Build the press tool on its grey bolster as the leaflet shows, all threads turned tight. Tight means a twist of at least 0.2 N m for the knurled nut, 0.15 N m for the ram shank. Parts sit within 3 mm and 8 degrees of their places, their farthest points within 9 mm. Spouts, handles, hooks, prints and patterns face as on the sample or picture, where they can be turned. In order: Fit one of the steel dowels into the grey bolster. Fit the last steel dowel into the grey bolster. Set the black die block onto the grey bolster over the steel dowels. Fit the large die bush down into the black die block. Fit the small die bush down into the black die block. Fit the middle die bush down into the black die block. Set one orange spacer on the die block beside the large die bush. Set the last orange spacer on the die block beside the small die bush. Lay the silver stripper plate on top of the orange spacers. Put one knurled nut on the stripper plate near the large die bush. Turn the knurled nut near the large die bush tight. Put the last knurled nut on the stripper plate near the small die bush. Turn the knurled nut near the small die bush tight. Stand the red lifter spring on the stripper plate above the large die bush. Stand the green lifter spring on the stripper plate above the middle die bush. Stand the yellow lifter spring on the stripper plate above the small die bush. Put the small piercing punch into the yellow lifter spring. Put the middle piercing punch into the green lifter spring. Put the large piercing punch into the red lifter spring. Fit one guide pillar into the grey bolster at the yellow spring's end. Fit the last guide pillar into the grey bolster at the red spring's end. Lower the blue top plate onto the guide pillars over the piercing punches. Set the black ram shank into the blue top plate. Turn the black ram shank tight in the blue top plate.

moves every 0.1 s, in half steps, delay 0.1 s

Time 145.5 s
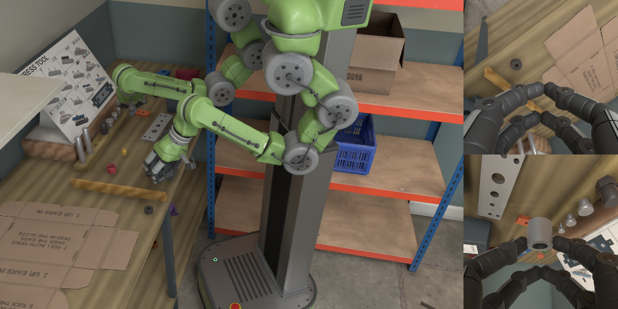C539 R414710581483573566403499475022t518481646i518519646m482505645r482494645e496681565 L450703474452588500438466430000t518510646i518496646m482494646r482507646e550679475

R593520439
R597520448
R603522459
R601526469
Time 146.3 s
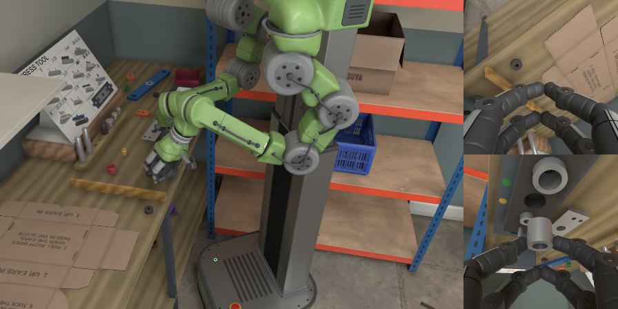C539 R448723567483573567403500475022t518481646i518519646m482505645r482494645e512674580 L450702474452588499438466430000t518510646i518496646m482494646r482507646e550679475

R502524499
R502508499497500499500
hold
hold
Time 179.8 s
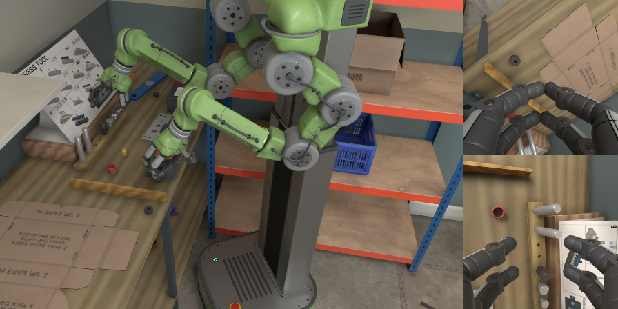C539 R397693548453588491412456519051t519467646i518533647m482534646r482466647e492675565 L450697474452588500438466430000t518510646i518497646m482494646r482507646e550675475

R502500499
hold
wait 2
R503502501 L501502502
R503510501 L500510500
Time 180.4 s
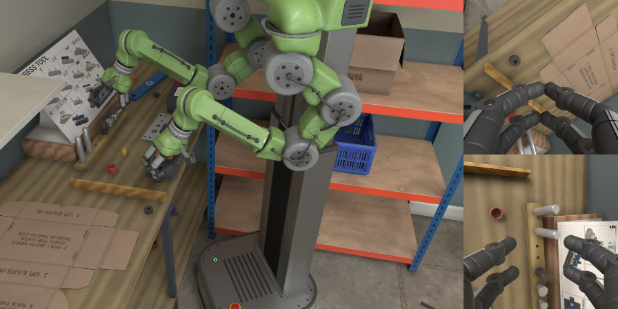C539 R397693548452587491413455519051t519467646i518533647m482534646r482466647e493676566 L450698474452588500438466430000t518510646i518497646m482494646r482507646e550675475

R503522501e487542497 L502522499e491540500
R502534499e485558497 L502534499e491556500
R500544500e490554498 L500544500e496556500
R500550500e500546500 L501552502e500548500
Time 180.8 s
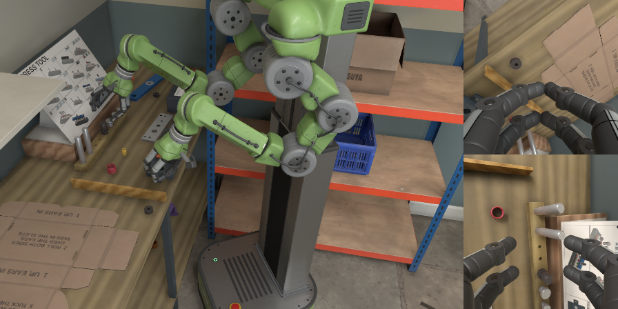C539 R397699548452588491413455519050t519467646i518533647m482534646r482466647e492685565 L450703474452588499438466430000t518510646i518497646m482494646r482507646e549685475

R501556502e503550501 L503558501e504550500
R503552501e500548500 L503552501e503550501
R503544501e498546501 L502544499e500546500
R502542499e497544499 L502542499e500544500
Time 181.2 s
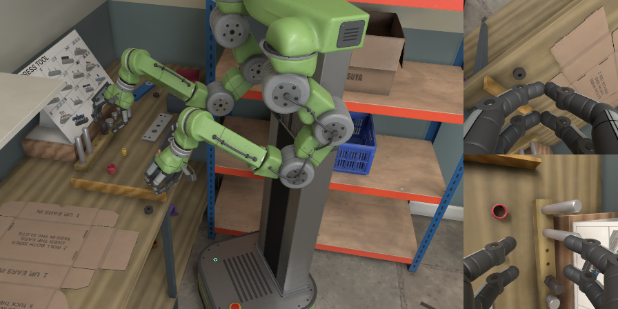C539 R397711548453588491413455519050t519467646i518533647m482534646r482466647e492696565 L450715474452588500438466430000t518510646i518497646m482494646r482507646e549695475

R502542499e497542499 L502542499e500544500
R502542499e498542501 L501542502e500544500
R503542501e498542501 L501542502e500544500
R503544501e500542500 L502544499e500544500
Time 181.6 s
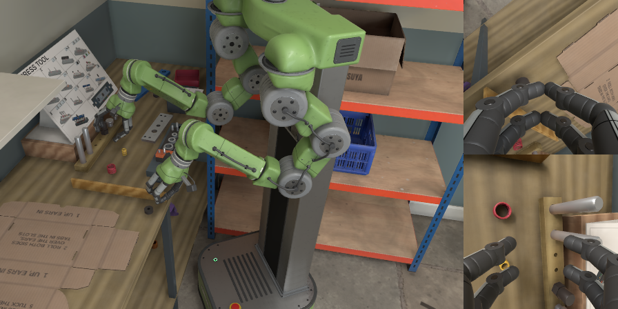C539 R397720547453588491413455519050t519467646i518533647m482534646r482466647e492705565 L450724474452588500438466430000t518510646i518497646m482494646r482507646e549705475

R503544501e500542500 L502544499e500544500
R500542500e497542499 L503542501e500544500
R500540500e497542499 L501540502e500544500
R502540499e497542499 L500540500e500542500
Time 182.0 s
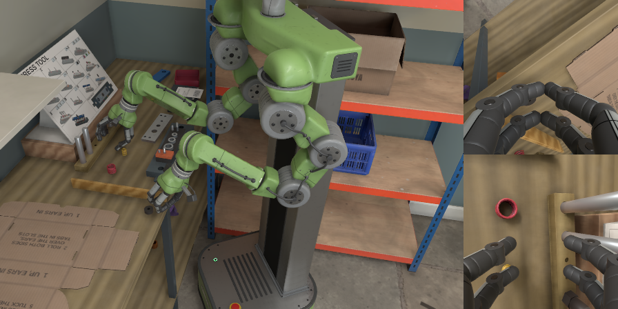C539 R397730548453588491413455519050t519467646i518533647m482534646r482466647e492714565 L450734474452588500438466430000t518510646i518497646m482494646r482507646e549714475

R503538501e497540499 L502538499e498540501
R503530501e495538498 L502530499e497538499
R503518501e493526499 L503518501e496528500
hold
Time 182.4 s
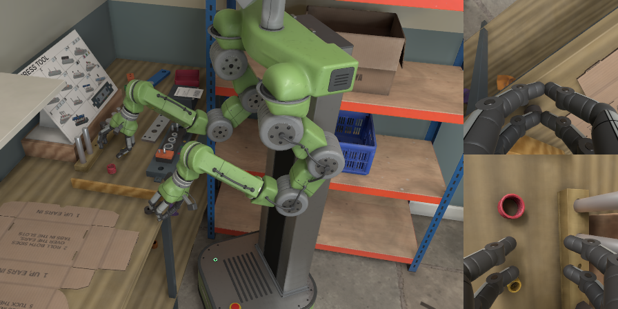C539 R397737548453588491413455519050t519467646i518533647m482534646r482466647e492721565 L450741474452588499438466430000t518510646i518497646m482494646r482507646e549720475

R500502500
L500500500
hold
hold
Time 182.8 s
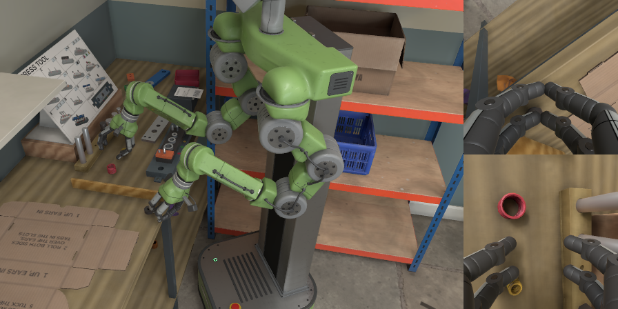C539 R397738548452588491413455519050t519467646i518533647m482534646r482466647e491722565 L450742474452588500438466430000t518510646i518497646m482494646r482507646e548722475

R502482504502500499500
R500466513
R497454542505498497500
R493454571512496496500
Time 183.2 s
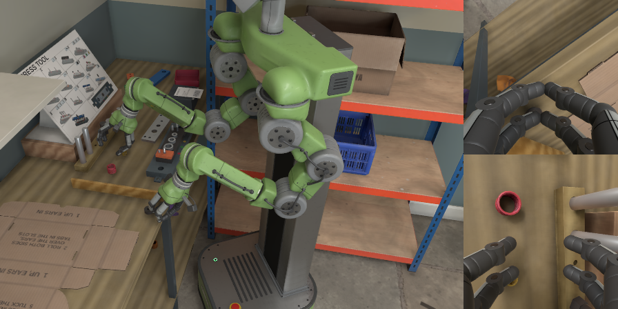C539 R397733550453588492413455518050t519467647i518533647m482534646r482466647e490721565 L450742474452588500438466430000t518510646i518497646m482494646r482507646e548722475

R489462593516496496500
R488474605518496495500
R488480609520496494500
R488482609520496494500
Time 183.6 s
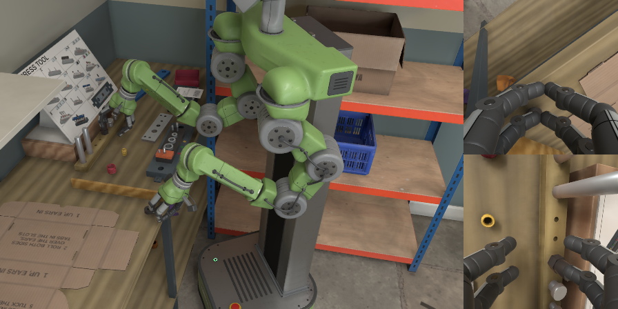C539 R394726570456590500411456510050t519467646i518533647m482534646r482466647e484716567 L450742474452588500438466430000t518510646i518497646m482494646r482507646e548722475

R488482609520496494500e460490523
R488480609520496494500e455490527
R488480609519496493500e457488531
R488480609519496493500e458484533
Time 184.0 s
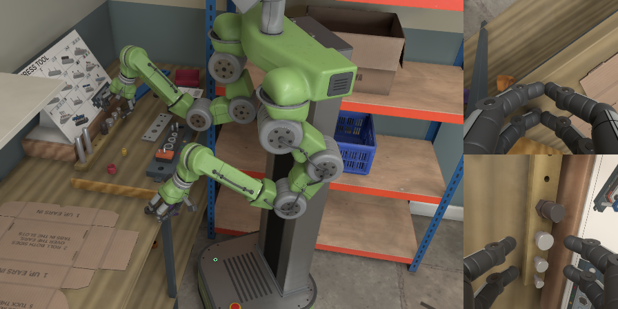C539 R392722594460591511408460501050t519467646i518533647m482534646r482466647e476713572 L450742474452588500438466430000t518510646i518497646m482494646r482507646e548722475

R488480609520496494500e460488536
R487480610520496494500e457492540 Le498500501
R488480609520496494500
R488480609520496494500
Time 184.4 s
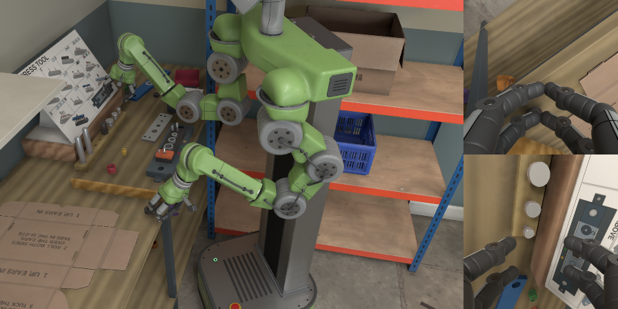C539 R389718618465591521406465493050t519467646i518533647m482534646r482466647e467710580 L450742474452588500438466430000t518510646i518497646m482494646r482507646e548723475

R488480609519496493500
R488480609519496493500
R488480609520496494500
R487480607520496494500
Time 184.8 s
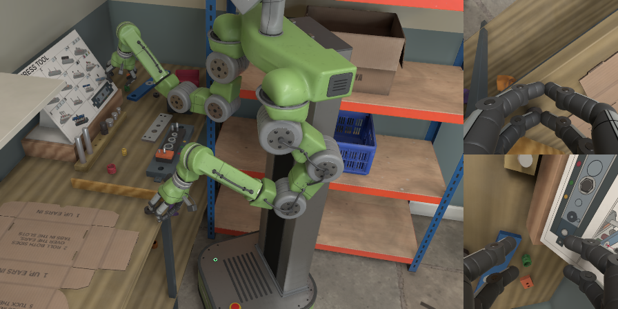C539 R386714645469589533405473485050t519467646i518533647m482534646r482466647e457705593 L450742474452588500438466430000t518510646i518497646m482494646r482507646e548722475

R487480607519496493500
R487480607519496493500
R488480609521496492500
R487478607521496492500
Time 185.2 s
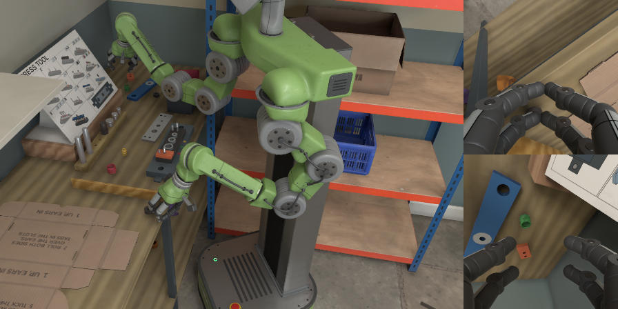C539 R383711666473587541404480480050t519467646i518533647m482534646r482466647e452701601 L450742474452588500438466430000t518510646i518497646m482494646r482507646e548722475

R486478608519496493500
R486480608520496494500
R487480607521496494500
R487482607521496492500
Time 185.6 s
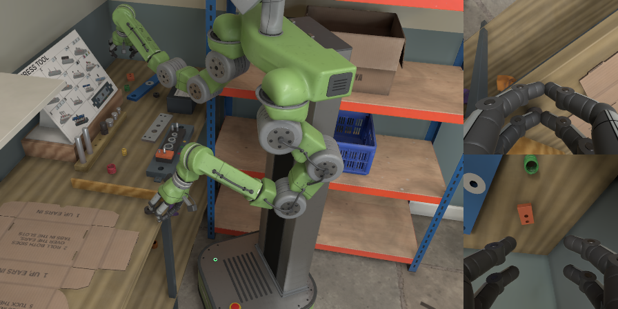C539 R380707693478582553404491474050t519467646i518533647m482534646r482466647e446690614 L450742474452588500438466430000t518510646i518497646m482494646r482507646e548722475

R487492603519496493500
R488506591517496494500
R491532565513498495500
R494556537508498498500
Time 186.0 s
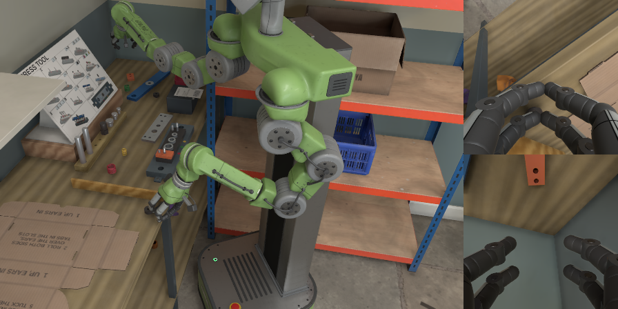C539 R378707711482578560404499472050t519467646i518533647m482534646r482466647e443681621 L450742474452588500438466430000t518510646i518497646m482494646r482507646e548722475

R497568515
R499568503
R501566497503500501500
R501564497
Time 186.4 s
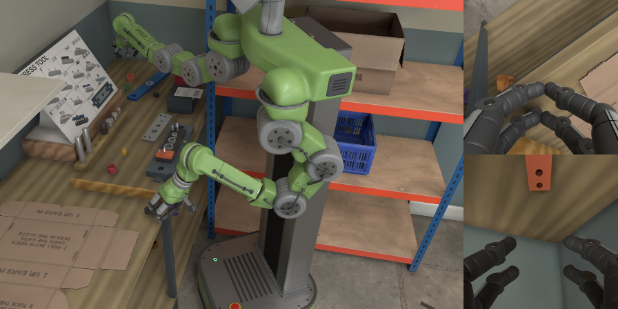C539 R378723715482577561404501471050t519467646i518533647m482534646r482466647e444684622 L450742474452588499438466430000t518510646i518497646m482494646r482507646e548722475

R501560497
R504560498
R504554498
R502542499
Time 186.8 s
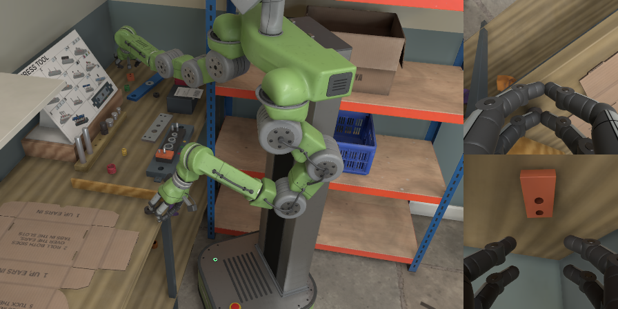C539 R378736715482577562404501471050t519467646i518533647m482534646r482466647e444688622 L450742474452588499438466430000t518510646i518497646m482494646r482507646e548722475

R501520497
hold
hold
hold
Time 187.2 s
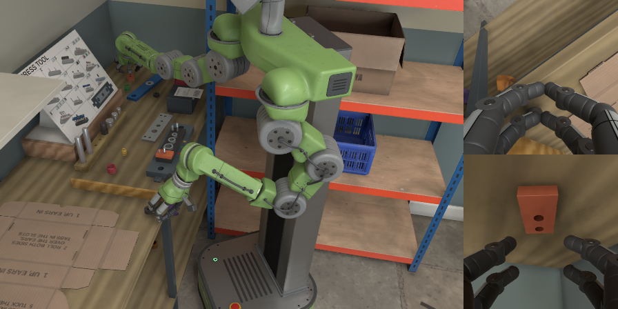C539 R378739715482577562404501471050t519467646i518533647m482534646r482466647e444689622 L450742474452588499438466430000t518510646i518497646m482494646r482507646e548722475

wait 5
R505496497
hold
R504496498
hold
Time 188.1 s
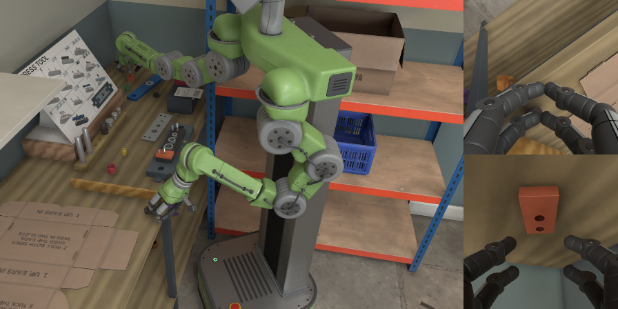C539 R378739715482577562404501471050t519467646i518533647m482534646r482466647e444689622 L450742474452588499438466430000t518510646i518497646m482494646r482507646e548722475

hold
R504508498t500503500i500497499m500497500r500503500
R504518498t500505500i500494499m500495500r500505500
R502524499i500495500r500505500
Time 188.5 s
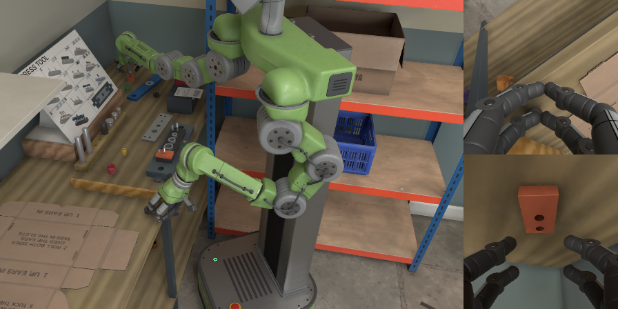C539 R378741715482577562404501471048t519468647i518532647m482532646r482468647e444689622 L450742474452588499438466430000t518510646i518497646m482494646r482507646e548722475

R502520499t500505500i500495500m500495500r500505500
R504510498t500505500i500496500m500495500r500505500
Rt500505500i500495500m500495500r500505500
Rt500505500i500495500m500495500r500505500
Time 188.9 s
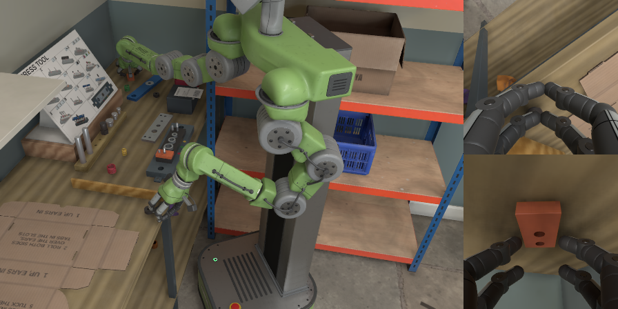C539 R378744715482577562404501471036t519474647i518526646m482526646r482474647e444689622 L450742474452588499438466430000t518510646i518497646m482494646r482507646e548722475

Rt500505500i500495500m500495500r500505500
Rt499500500i500500501m500495500r500505500
Ri500501500m500495500r500505500
Rm500495500r500505500
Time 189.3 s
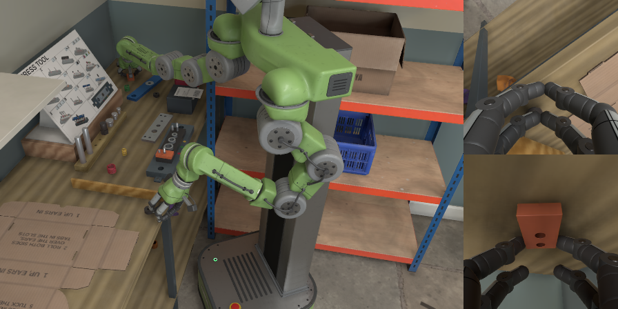C539 R378744715482577562404501471031t518477647i518524647m482521646r482479647e444689622 L450742474452588499438466430000t518510646i518497646m482494646r482507646e548722475

Rm500495500r500505500
Rm500495500r500505500
Rm500495500r500505500
Rm500495500r500505500
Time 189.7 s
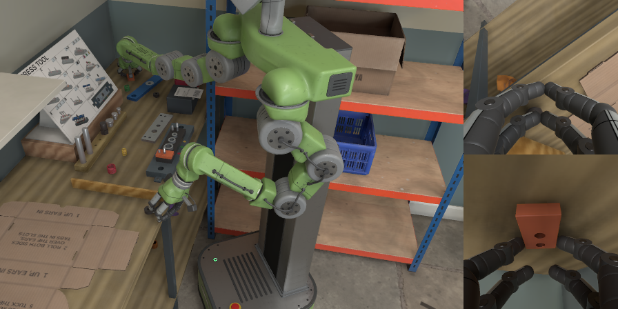C539 R378744715482577562404501471032t518476647i518524647m482515647r482485647e444689622 L450742474452588499438466430000t518510646i518497646m482494646r482507646e548722475

Rm500495500r500505500
Rm500495500r500505500
Rm500495500r500505500
Rm500495500r500505500
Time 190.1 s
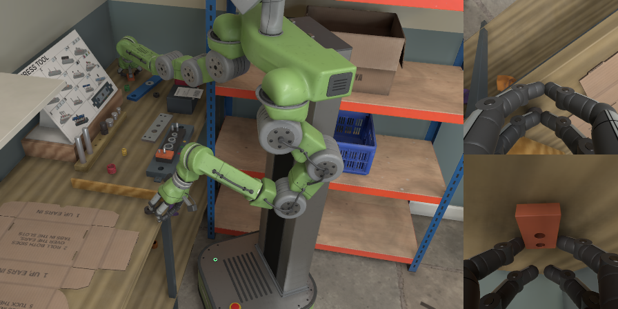C539 R378744715482577562404501471032t518476647i518524647m482510647r482490647e444689622 L450742474452588499438466430000t518510646i518497646m482494646r482507646e548722475

Rt501502499i500498499m500499499r500502499
Rt501506499i500491498m500493497r500507497
Rt500508498i500489497m500491495r500509495
Rm500492496r500508496
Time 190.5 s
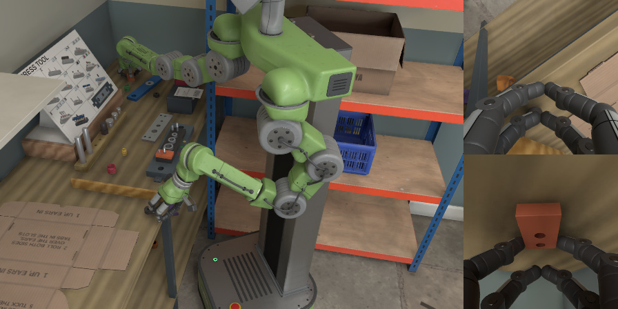C539 R378744715482577562404501471030t519478646i518523646m482507646r482494646e444689622 L450742474452588499438466430000t518510646i518497646m482494646r482507646e548722475

Rr500508496
Rt500507498i500490497m500492496r500508496
Ri500489497m500491496r500509496
hold
Rt500508498i500488497
Rm500490496r500510496
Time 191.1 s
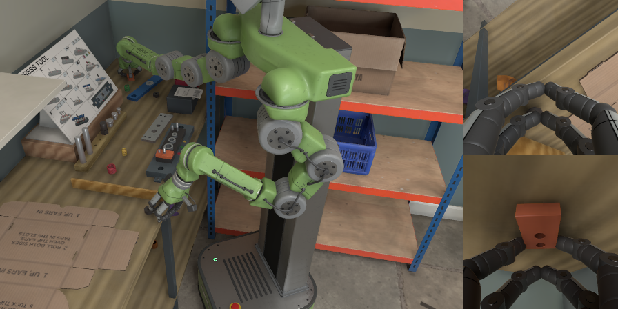C539 R378744715482577562404501471028t518478647i518523646m482506646r482494646e444690622 L450742474452588499438466430000t518510646i518497646m482494646r482507646e548722475

hold
Rt500509497i500487496r500511495
Rm500489495
Ri500486496m500488495
Rr500512495
Rt500510496m500488494r500512494
Ri500485496r500513494
Ri500485495m500487493
Ri500484495r500513493
R502496499t500511497r500514493
R502490499i500483494m500486493
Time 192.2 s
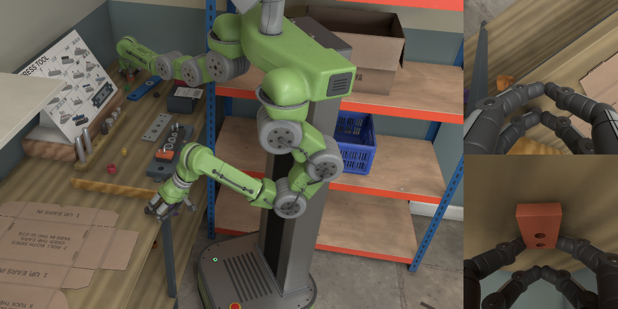C539 R378744715482577562404501471028t518478646i518523646m482505646r482494646e444690622 L450742474452588499438466430000t518510646i518497646m482494646r482507646e548722475

R503482496t500511496r500515492
R505474493t500512496m500485493
R506466490i500482494
R505468488m500484492r500516492 L504500498
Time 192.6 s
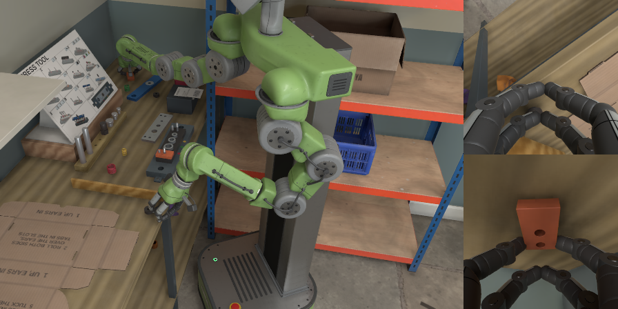C539 R378742714482577562404501471028t518478646i518522646m482506646r482495646e444690621 L450742474452588499438466430000t518510646i518497646m482494646r482507646e548722475

R505472488t500514495i500480493m500483491r500517491
R504482491m500482491
hold
hold
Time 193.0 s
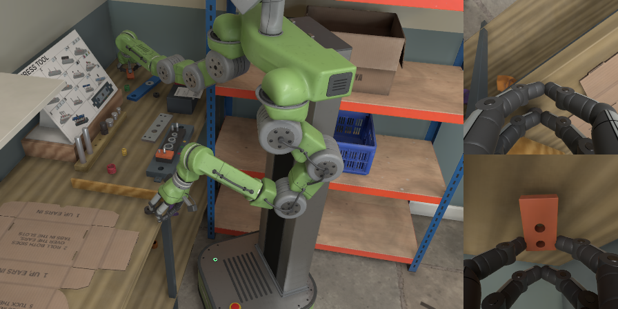C539 R378737712482576562404500471028t518479646i518522646m482506646r482495646e445692620 L450742474452588499438466430000t518510646i518497646m482494646r482507646e548722475

hold
R507488492t500517494i500475491m500479488r500522488
R512478485t500526488i500464482m500468478r500532478
R515472481t500528486i500460478m500465474r500535474
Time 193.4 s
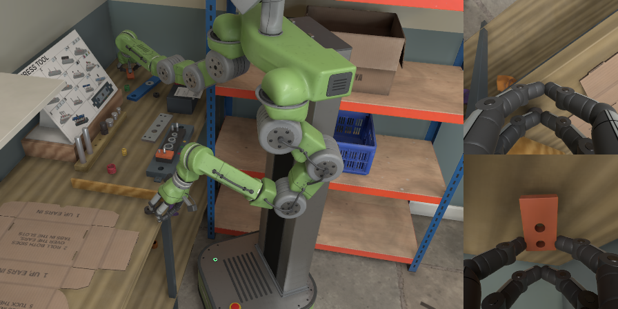C539 R379736712482576562404501471027t518479646i518522646m482505645r482495646e446694619 L450742474452588499438466430000t518510646i518497646m482494646r482507646e548722475

R517470480t500529486i500460478m500464474r500536474
R516472478
R513476482
R508484489
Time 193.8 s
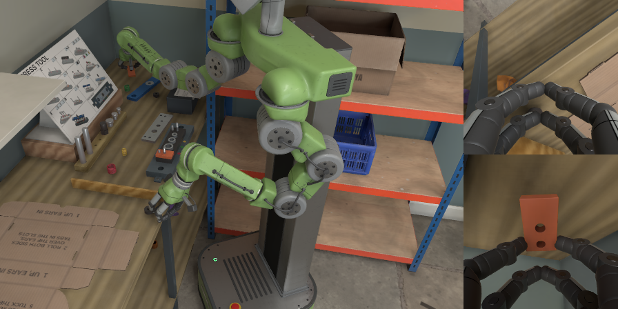C539 R382730707482576562404500471026t518479646i518522646m482505645r482496645e448698616 L450742474452588499438466430000t518510646i518497646m482494646r482507646e548722475

hold
hold
hold
R502486481498498501500
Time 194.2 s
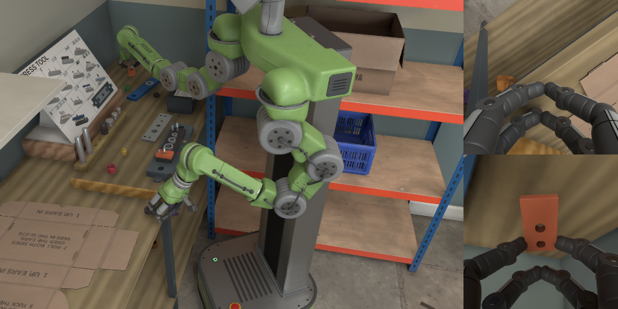C539 R382729707482576562404501471026t518479646i518522646m482505645r482496645e448698616 L450742474452588499438466430000t518510646i518497646m482494646r482507646e548722475

R499476462498496501500
R496466444500494500500
R494458431499494498500
R491452417497492499500
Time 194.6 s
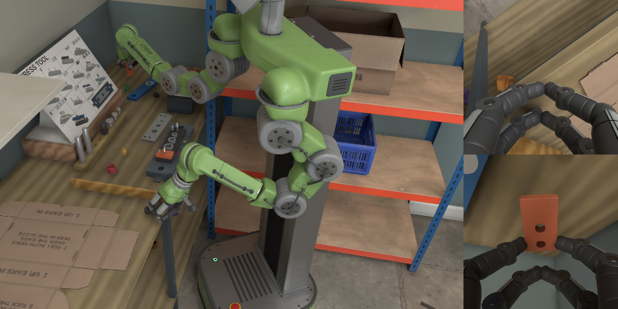C539 R381723696480577561405501468026t518479646i518522646m482505645r482496645e449701611 L450742474452588499438466430000t518510646i518497646m482494646r482507646e548722475

R491448408497492499500
R493450403496492497500
R494450400496490497500
R496452399497490499500
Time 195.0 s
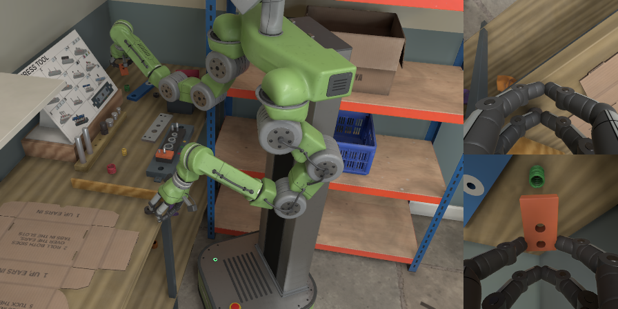C539 R379713676476578558408501461026t518480646i518522646m482505645r482496645e449703602 L450742474452588499438466430000t518510646i518497646m482494646r482507646e548722475

R497456398497490499500
R499458397497490499500
R501462396496488497500
R503468395496488497500
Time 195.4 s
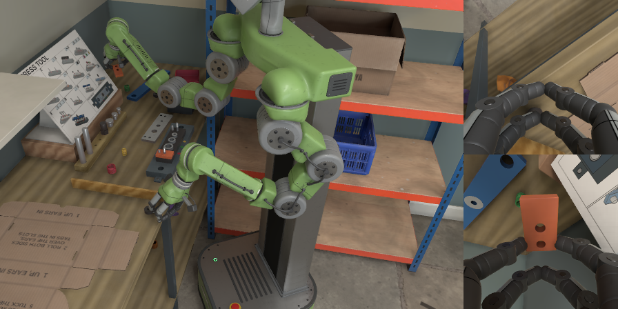C539 R378705654472579555411501454026t518479646i518522646m482505645r482496645e449703592 L450742474452588499438466430000t518510646i518497646m482494646r482507646e548722475

R505472394497488499500
R510478392497488499500
R513484390497488499500
R516490391497486499500
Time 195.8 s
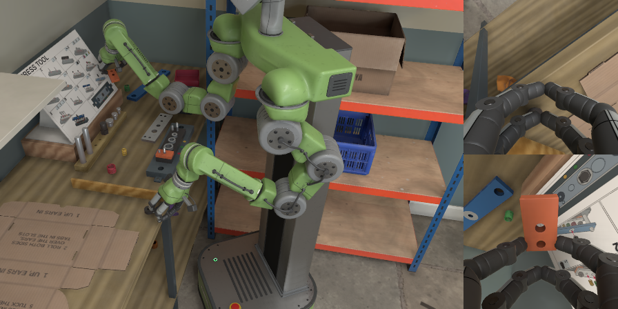C539 R380700631467579552416500446026t518480646i518522646m482505645r482496645e453704582 L450742474452588499438466430000t518510646i518497646m482494646r482507646e548722475

R521494391497486499500
R523496392497486499500
R527496394497486499500
R531494394499484498500e550492457 Le500502500
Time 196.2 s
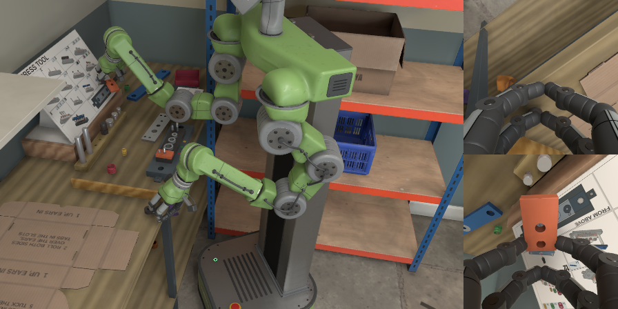C539 R383700611463579548421500439026t518480646i518522646m482505645r482496645e458706574 L450742474452588499438466430000t518510646i518497646m482494646r482507646e548722475

R536494394499484498500e556488460 Le500504500
R541494396497482499500
R546496400497482499500
R551504402500482500500
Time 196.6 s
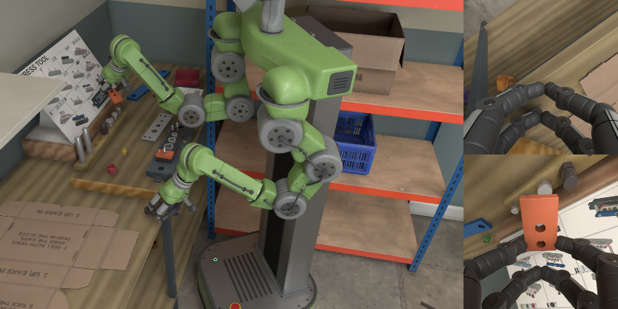C539 R391698589457579543429500429026t518480646i518522646m482505645r482496645e469705566 L450742474452588499438466430000t518510646i518497646m482494646r482507646e548723475

R555514405500482500500
R556528411500480500500
R557542417500480500500
R557556426501482502500
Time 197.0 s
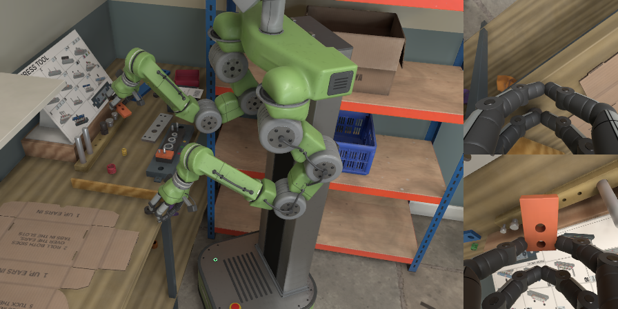C539 R403704567450578537441500419026t518480646i518522646m482505645r482496645e485710562 L450742474452588500438466430000t518510646i518497646m482494646r482507646e548723475

R556566433501482502500
R551570441501484502500
R546568450500486500500
R535556464500488500500
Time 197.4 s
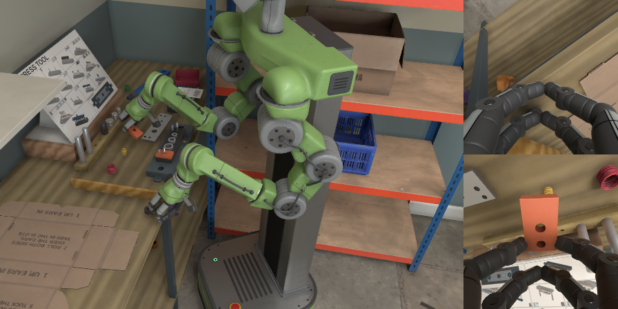C539 R413716556444577532450500414026t518480646i518522646m482505645r482496645e496717565 L450742474452588500438466430000t518510646i518497646m482494646r482507646e548723475

R522538477500492500500
R511518490
R505506497
hold
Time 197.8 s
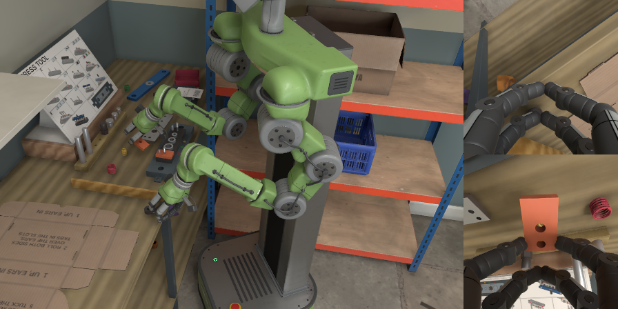C539 R417723552443577530454500411026t518480646i518522646m482505645r482496645e503721569 L450742474452588500438466430000t518510646i518497646m482494646r482507646e548723475

hold
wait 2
R500500500
R498500501
hold
